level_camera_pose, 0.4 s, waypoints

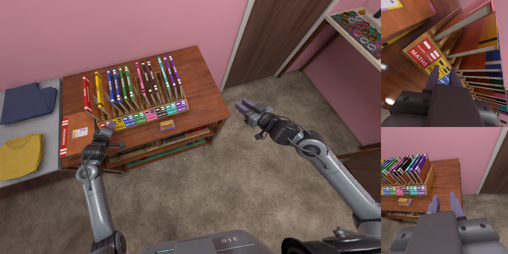R 224 533 315, -44 43 79, 87 0 49, 28. L -426 694 277, -13 56 82, 54 -65 53, 28. Base. Camera 789, 0 93 36, 100 0 0
R556633329456543579587500549028 L394674319487556582554435553028 B500500500

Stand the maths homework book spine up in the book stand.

L359674307488543589521413545028
